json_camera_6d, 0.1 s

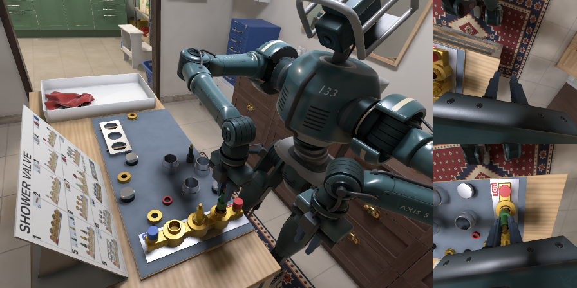R 21 137 699, -14 79 60, 63 54 -57, 16. L 204 227 593, -13 79 60, 54 56 -63, 24. Base. Camera 649, 13 -79 -59
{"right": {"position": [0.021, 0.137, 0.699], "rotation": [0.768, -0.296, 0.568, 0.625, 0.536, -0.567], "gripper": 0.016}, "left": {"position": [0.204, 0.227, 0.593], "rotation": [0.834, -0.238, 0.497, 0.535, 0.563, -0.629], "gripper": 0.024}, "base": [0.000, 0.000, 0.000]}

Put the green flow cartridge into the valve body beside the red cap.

{"right": {"position": [0.021, 0.139, 0.700], "rotation": [0.768, -0.296, 0.568, 0.625, 0.536, -0.567], "gripper": 0.009}, "left": {"position": [0.204, 0.227, 0.593], "rotation": [0.834, -0.238, 0.497, 0.535, 0.563, -0.629], "gripper": 0.024}, "base": [0.000, 0.000, 0.000]}
